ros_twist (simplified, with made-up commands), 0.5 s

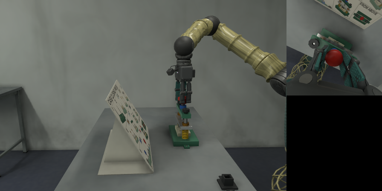R 622 -189 192, 0 0 -100, 5 -100 0, 44. Camera 946 785 439, -14 -96 -22, -99 15 -2

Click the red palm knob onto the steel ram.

twist: {linear: {x: -0.001, y: 0.000, z: 0.007}, angular: {x: 0.00, y: 0.00, z: 0.00}}
gripper: {position: 0.028}
